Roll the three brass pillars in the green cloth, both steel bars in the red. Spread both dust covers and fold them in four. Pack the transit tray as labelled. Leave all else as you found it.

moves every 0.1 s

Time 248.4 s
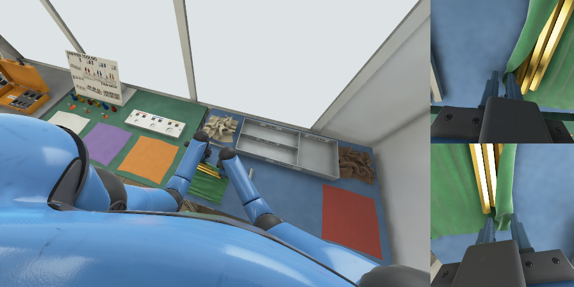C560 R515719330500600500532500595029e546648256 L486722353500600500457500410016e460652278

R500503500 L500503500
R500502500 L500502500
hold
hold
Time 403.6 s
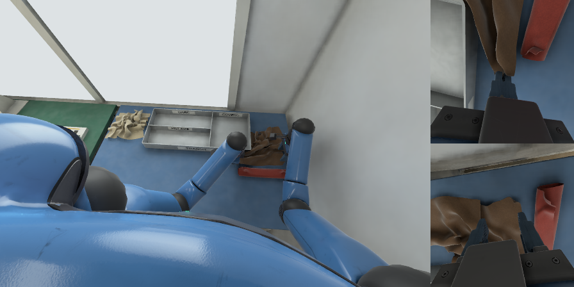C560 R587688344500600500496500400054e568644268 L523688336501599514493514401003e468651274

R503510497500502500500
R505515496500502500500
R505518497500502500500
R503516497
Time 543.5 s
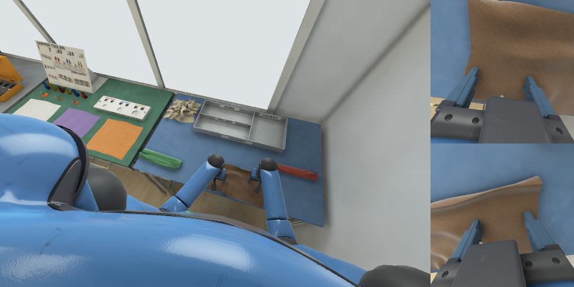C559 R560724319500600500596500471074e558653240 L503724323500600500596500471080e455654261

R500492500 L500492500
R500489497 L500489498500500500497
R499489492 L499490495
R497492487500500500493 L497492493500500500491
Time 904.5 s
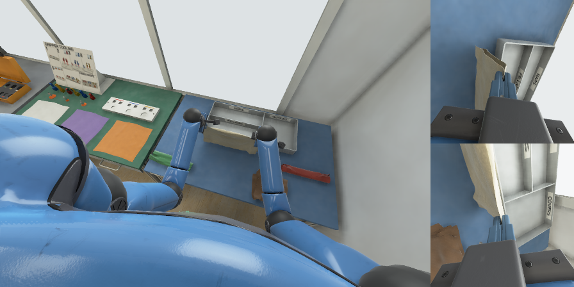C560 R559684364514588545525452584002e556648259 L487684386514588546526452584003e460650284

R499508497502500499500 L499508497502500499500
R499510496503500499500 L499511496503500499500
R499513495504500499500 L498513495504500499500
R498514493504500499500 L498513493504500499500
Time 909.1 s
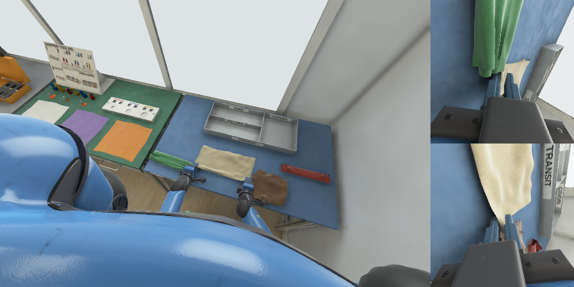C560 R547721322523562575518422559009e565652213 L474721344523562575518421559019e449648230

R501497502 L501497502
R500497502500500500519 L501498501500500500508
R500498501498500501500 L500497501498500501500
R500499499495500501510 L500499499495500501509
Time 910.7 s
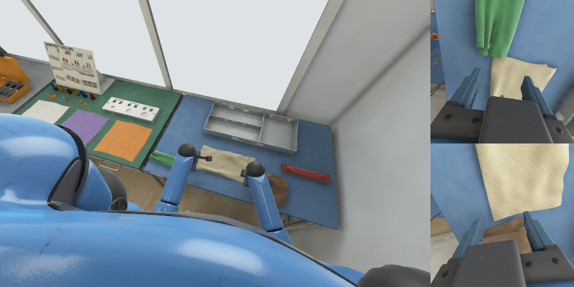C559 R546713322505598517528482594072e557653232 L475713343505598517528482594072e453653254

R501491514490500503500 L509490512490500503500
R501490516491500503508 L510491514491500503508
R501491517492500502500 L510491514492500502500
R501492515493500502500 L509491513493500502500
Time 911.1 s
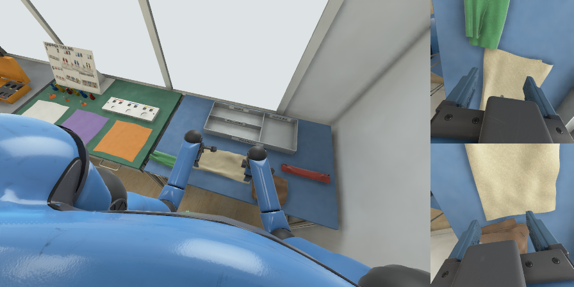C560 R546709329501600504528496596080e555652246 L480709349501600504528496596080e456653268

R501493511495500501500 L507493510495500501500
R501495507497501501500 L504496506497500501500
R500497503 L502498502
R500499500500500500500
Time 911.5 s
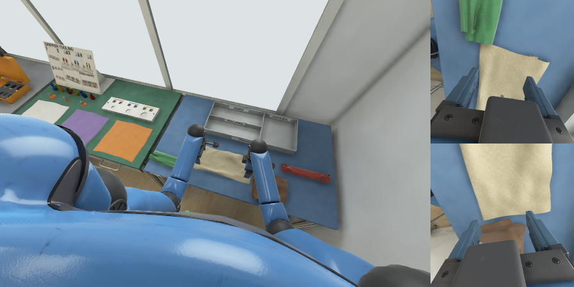C560 R546707331500600499529501596080e555650252 L481707351499600500528500596080e459652275

hold
hold
R499502500 L501502501
R498504501 L502504503
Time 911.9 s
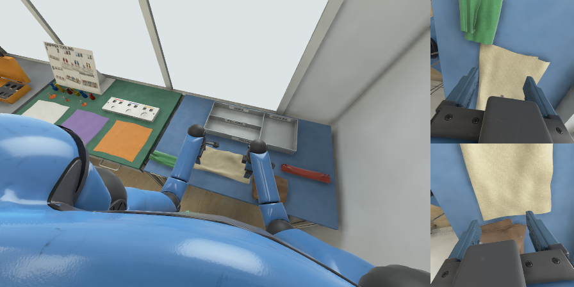C559 R546708332500600500529500596080e555650252 L482708352499600500528500596080e459652275

R498506501 L503506506
R497508501500500500495 L505508509
R495511502 L507511512
R495513502500500500490 L508513514
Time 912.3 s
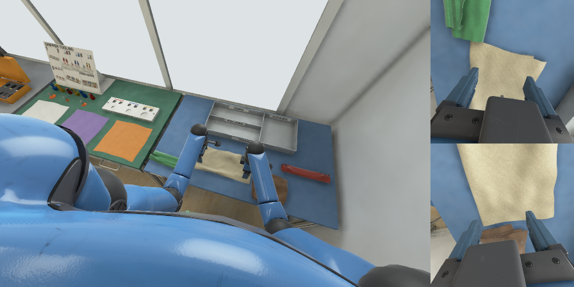C559 R544712332500600499529500596072e554650253 L484712356499600500529501596080e460651279

R495514502 L508514514
R495514502 L508514513
R496514502 L507513511
R497513501 L506513509
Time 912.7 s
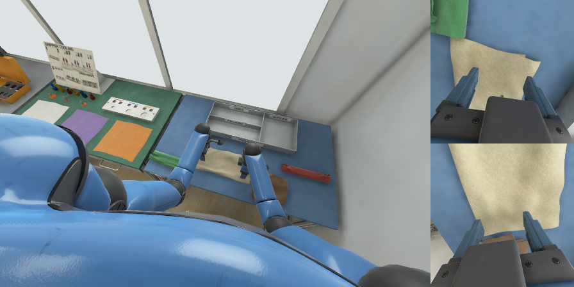C560 R542718333500600499529501596070e554650255 L487718361499600500528501596080e463649285

R497512500 L504512506
R498511500 L503511504
R499510501 L502510502
R499508501 L501508501
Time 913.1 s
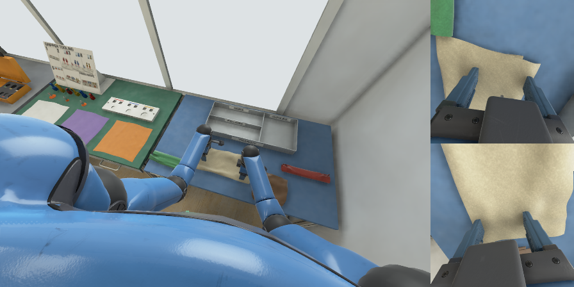C560 R542723333500600499529501596070e553649256 L489723363499600500529500596080e464648289

R499505500 L501505501
R500503500 L501503500
L500501500
hold
hold
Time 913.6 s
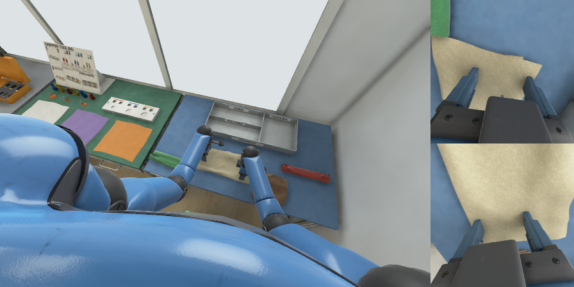C560 R542725334500600500529500596070e553649257 L489725363499600500529500596080e464648289

hold
R500500499
R500501499
R500502500
R500502500
L500501500
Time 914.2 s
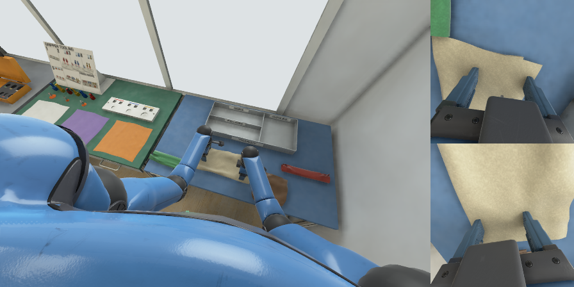C559 R542725334500600500529500596070e553649257 L489725363499600500529500596080e464648290

hold
R500501500
hold
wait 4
R499502499500501500500 L501501501500501500500
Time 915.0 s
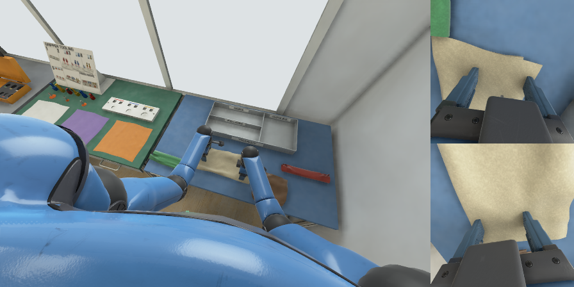C559 R542725334500600500529500596070e553649257 L489725363499600500529500596080e464648290

R499501499500502500500 L502501503500502500500
R498501498500504500500 L503501506500504499500
R496502496500507500500 L504501510500507499500
R494502495500509500500 L505501513501510500500
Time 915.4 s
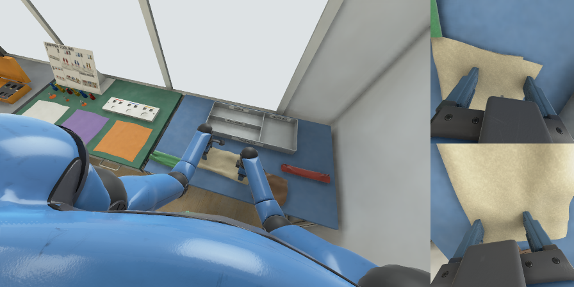C559 R540725333500600500537500593070e553649256 L490725367500600500537500593080e465647293

R492502495499511500500 L507501515501511500500
R490502494499512500500 L507500514500512500500
R489502494500512500500 L506501514500512500500
R488502494500513500500 L506501514501512500500
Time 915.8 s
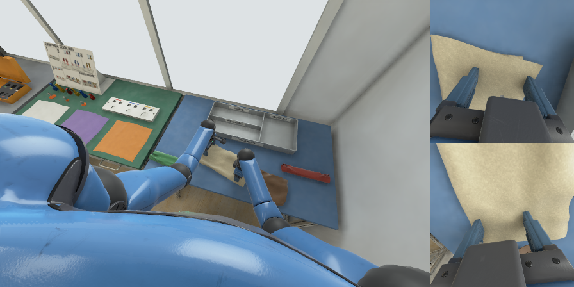C559 R536725330501600500553500585070e552650254 L493725373499600500553501585080e468644300

R487502493500513500500 L506500513501513500500
R486502493500512500500 L506500511500513500500
R485502493500512500500 L506501510500512499500
R485502493500512500500 L505500508500511499500
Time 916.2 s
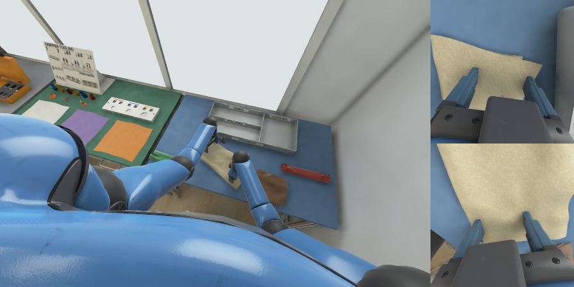C559 R530725328501600500568499574070e551650252 L495725377500600500568500573080e470640306

R486502492500511500500 L504500506500510500500
R486502491500510500500 L505501504501510500500
R486502490499510500500 L505501502501510500500
R487502490499510500500 L506501500500510500500
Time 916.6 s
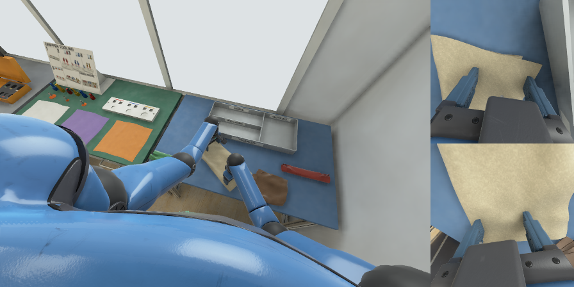C559 R524725324501600500578500562070e550651251 L498725378499600500578500562080e472638308

R488502489500511500500 L508501499500510500500
R488502489500512500500 L511500499500511499500
R488502489500512500500 L512501498500512499500
R488502489500512500500 L513501498500512500500
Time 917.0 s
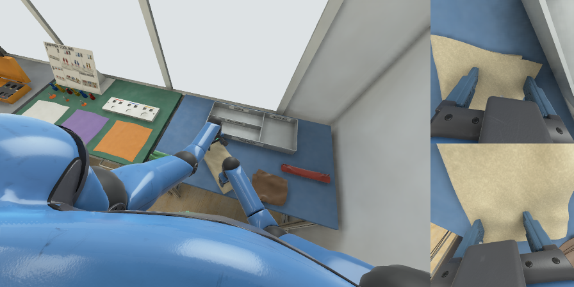C559 R519725320500600500588500548070e549651248 L502725378500600500588500548080e474637309

R488502490500512500500 L514501498500512500500
R488502492499513500500 L515501498500513500500
R488502493499513500500 L515501498500513500500
R488502495500513500500 L516501498500513499500
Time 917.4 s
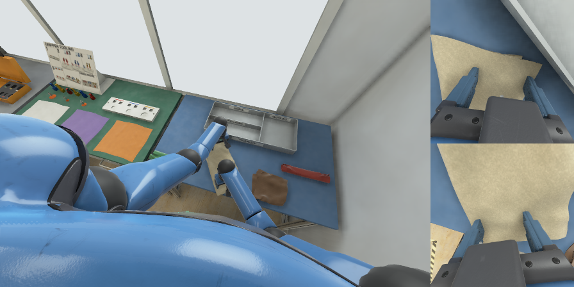C559 R514725317500600500595500530070e549651247 L509725377499600500596501529080e477635310

R487501496500514500500 L515501498500513499500
R487502498500514500500 L516501498500513500500
R486502500500514500500 L516501499500514500500
R486501502500515500500 L516500499500514499500
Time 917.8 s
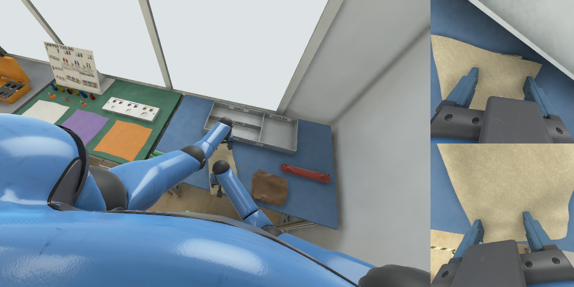C559 R508725316500600500600500509070e547651248 L516725376499600500600501509080e481632312

R485501503500515500500 L515501498500514499500
R484502504500514500500 L514501498500514500500
R485501505500514500500 L513501498500514500500
R485501506500513500500 L512501497500513500500
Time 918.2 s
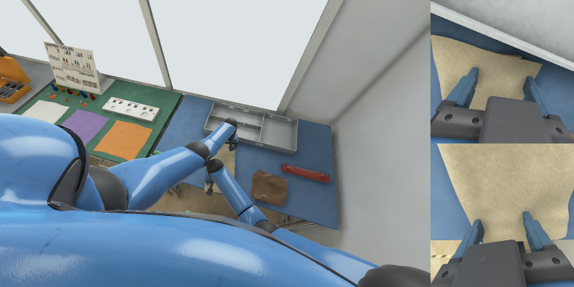C559 R501725318500600500599500487070e543650252 L522725375499600500599501487080e486629314

R486501507500513500500 L511500497500513499500
R486501508500511500500 L508501498500511499500
R486501507499509500500 L504501499500508500500
R489501505500506500500 L500501500500506500500
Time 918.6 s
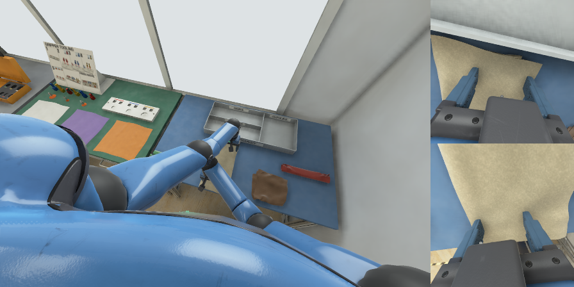C559 R495725321500600500596500472070e539647257 L525725374499600500596501473080e488628315

R492501503 L497500501
R495501501 L496500501
hold
R500501500
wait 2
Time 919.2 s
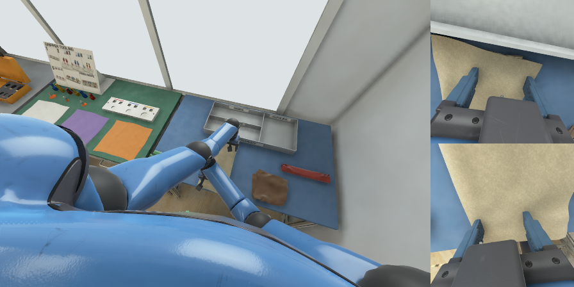C559 R494725322500600500596500471070e537646258 L524725374500600500596500471080e487628314

R500500500 L499499500
R501498500 L499497500
R501495500 L499494501
R500500500 L500500500
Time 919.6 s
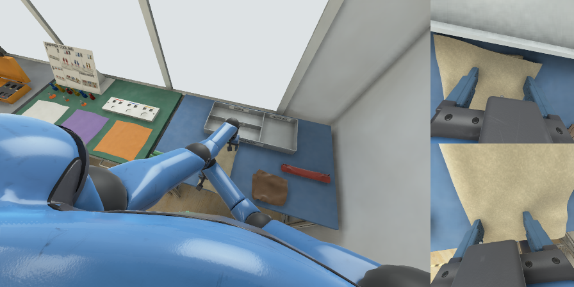C560 R494724321500600500596500471070e538647257 L523723374500600500596500471080e486630312

hold
hold
hold
hold
R500499500500500500515
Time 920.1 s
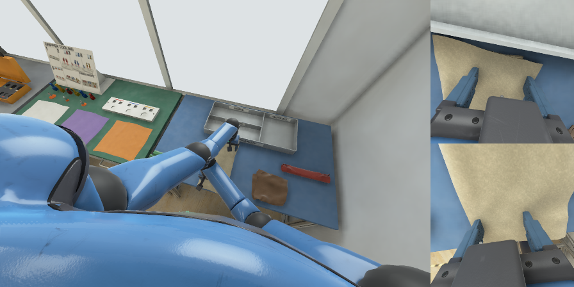C560 R494724321500600500596500472070e538647257 L523724374500600500596500471080e486629313

R500499500502500500500
R500498499504500499508
R500497499507500498500
R500495499510500497500
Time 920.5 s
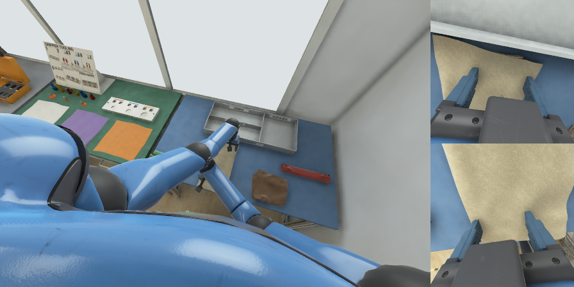C560 R494724321502600506596500472083e539648254 L523724374500600500596500471080e486629313

R502494499511500496487
R504494498511499496500
R508495498509498497500
R511495497506497498500
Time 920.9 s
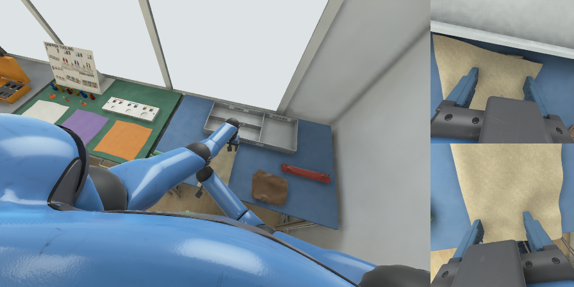C559 R496721321507597522596499473070e542650247 L523724374500600500596500471080e486629313

R515496496503496498500
R518497495501495498500
R519497495500495499500
R519497496499494499508
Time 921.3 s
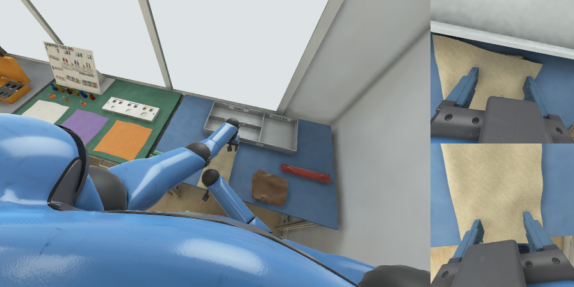C560 R503719319507597525598498480070e547652242 L523724374500600500596500471080e486629313

R520496497498492498500
R521496498497490498500
R522496499497488498500
R522496500496487498500
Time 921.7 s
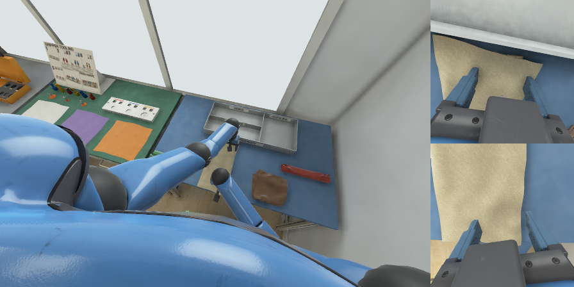C560 R512718318506597522600495495078e552653238 L523724374500600500596500471080e486629313

R521496500495488498500
R518496501496489498500
R512498501497492499500
R507499500498495499500
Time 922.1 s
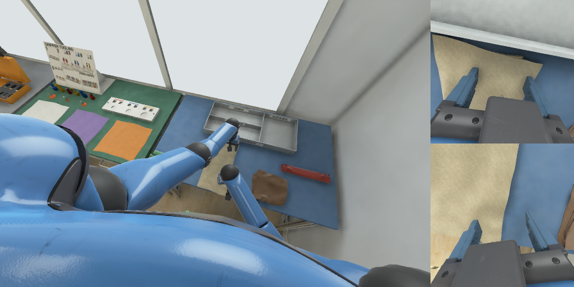C560 R520716318505598517599493512078e553653237 L523724374500600500596500471080e486629313

R504499500
hold
hold
hold
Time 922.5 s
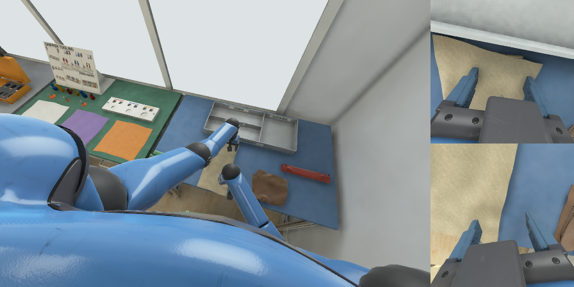C560 R521716318505599516599493514078e553653237 L523724374500600500596500471080e486629313

R501499500500498500500 L500498500500501500505
R503499502499496500500 L499495499
R507499504497493500500 L498492499500502500500
R509498506496489500500 L497490499500504500497
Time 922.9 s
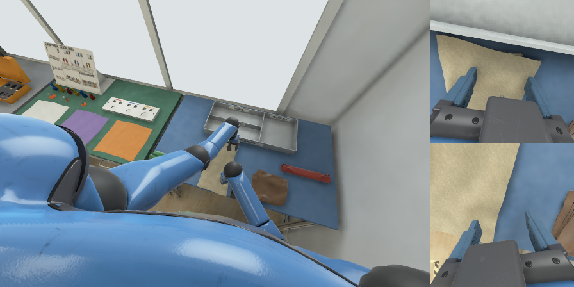C560 R523716320504599514597493522078e553653238 L523722374500600500595500469085e485631311

R510497507496487500500 L496488499500506500500
R511496508495486499500 L494488498500508500500
R509497508495486499500 L491490498500511500500
R506497508497487500506 L487492497500513500505
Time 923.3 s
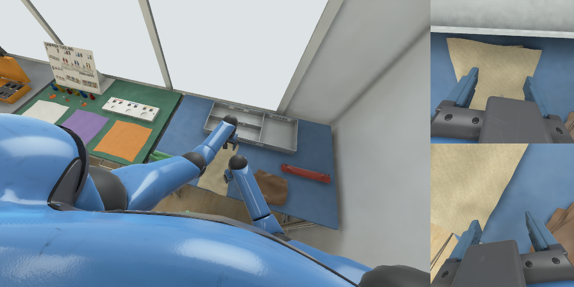C560 R527715323502600508590495543078e552652243 L519717373500600501589500455080e481636307

R504497508498488500500 L484494497500515500500
R503498508498489500500 L482495496500517500500
R502498508497489500500 L482496496500518500500
R503498507497489500500 L482497496500518501500
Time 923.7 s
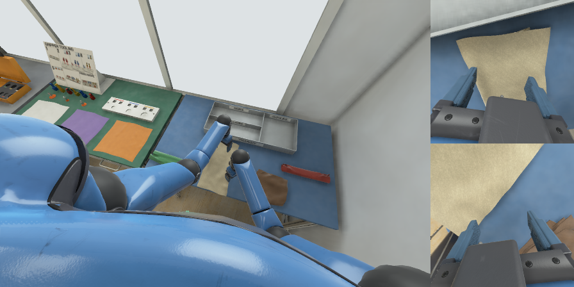C559 R529714327501600504581497558084e552651247 L512715372500600501575500434085e476640302

R503498508498489500500 L482496497500517501500
R502498508498489500500 L482496496500517500500
R502498508498490500500 L482496496500517500500
R502498507499490500500 L483497495500518501500
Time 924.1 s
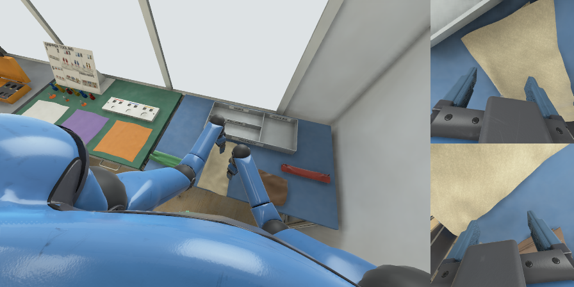C560 R530713330500600501571499571084e551650252 L504713370500600500555500416085e471643298

R500498507499490500500 L485497493500518501500
R499498508499489500500 L488497491500517500500
R499498509499490500500 L490499489500517500500
R498499508500490500500 L492499488500517500500
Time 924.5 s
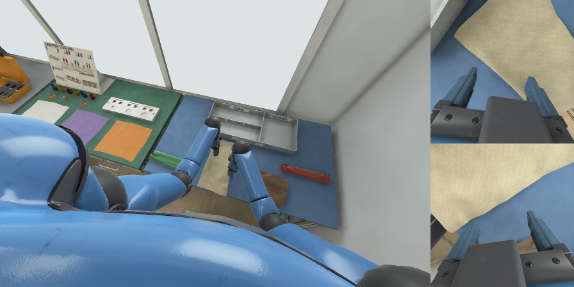C560 R529712334500600500559500581084e550649256 L499712366500600501530500405085e468646293

R497498508501490500500 L492499488500517500500
R497499508500491500500 L492499487500518500500
R497498509500491500500 L492499487500518501500
R498498508500490500500 L492499487499517501500
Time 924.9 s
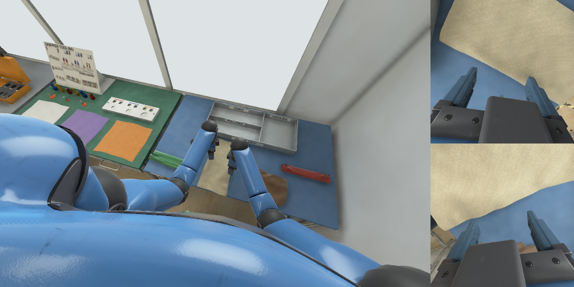C560 R528712337500600500546500589084e549647260 L495712360500600500503500400085e465649287

R498499508500490500500 L492499488499517500500
R497499509500491500500 L493499488500517500500
R497499508500492500500 L493499488500516500500
R498498506500492500500 L494499490500513500500
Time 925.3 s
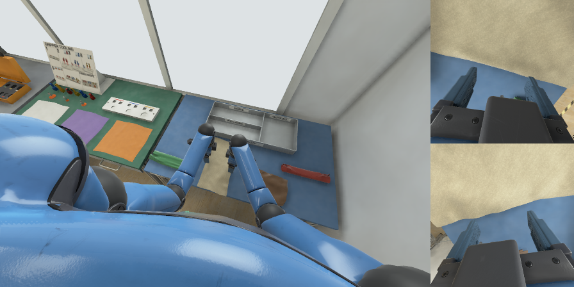C560 R527711341500600500533500594084e548646264 L492711355500600500478500402085e463651281

R499499504501494500500 L496500493500509500500
R499500502501497500500 L498499496500506500500
R500500501500499500500
hold
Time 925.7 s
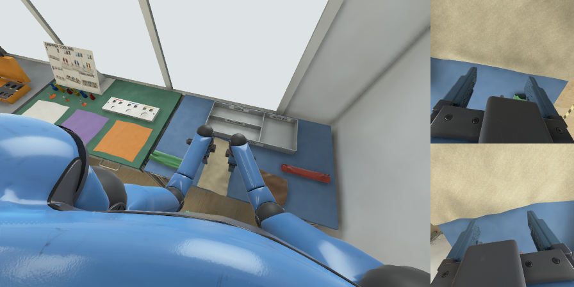C559 R527711342500600500529500596084e548645265 L491711354500600500471500404085e462651279

hold
hold
L500501500
L501503499
L503506498
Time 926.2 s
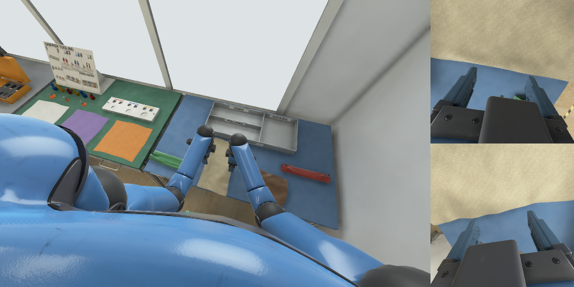C560 R527711342500600500529500596084e548645265 L491712354500600500471500404085e462651279

L505509498
L506512497
L507513498
L506513498
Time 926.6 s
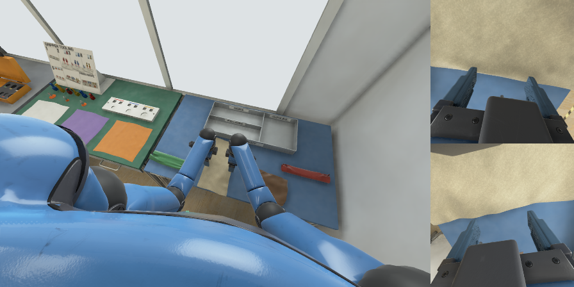C560 R527711342500600500529500596084e548645265 L494717353500600500471500404085e463651280

L504512498
L502510499
L501509499
L501508500
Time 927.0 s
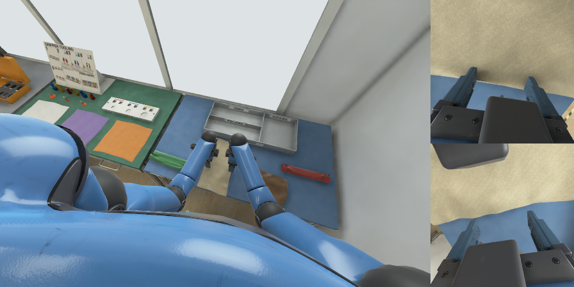C560 R527711342500600500529500596084e548645265 L495722352500600500471500404085e463651280

L501506500
L501504500
L500503500
hold
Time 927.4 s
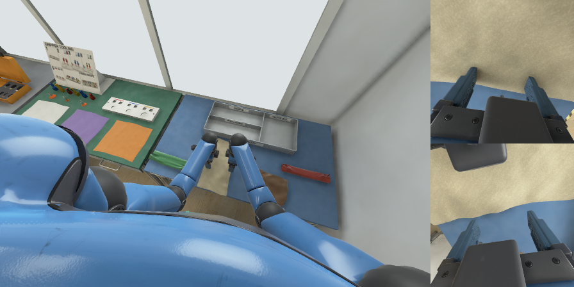C560 R527711342500600500529500596084e548645265 L495724352500600500471500404085e463651280

hold
hold
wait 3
L500501500
hold
